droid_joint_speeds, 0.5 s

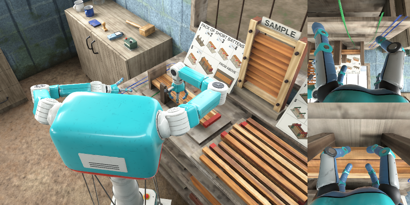R joints 64 48 -66 88 77 -85 49, 502 -238 920, 0 0 -100, 100 4 0, 54, tips 0 -34 122, 33 0 122, 0 34 122, -33 0 123. L joints 50 49 -68 112 31 -41 -2, 496 94 931, 56 -53 -64, 16 82 -54, 100, tips 0 57 123, 90 0 114, 0 -57 123, -90 0 114. Torso joints 511. Base. Camera -686 -356 2093, 69 16 -71, 16 -98 -6

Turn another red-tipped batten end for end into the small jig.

[0.12, 0.35, 0.13, 0.29, 0.24, -0.18, 0.04, 0.55, 0.000, -0.013, 0.003, 0.018, 0.000, 0.005, 0.000, 0.017, 0.003, -0.018, 0.000, 0.005, 0.00, -0.01, 0.00, -0.01, -0.01, 0.00, 0.00, 0.21, 0.000, 0.000, 0.000, 0.000, 0.000, 0.000, 0.000, 0.000, 0.000, 0.000, 0.000, 0.000, 0.003, 0.000, 0.000, 0.000]
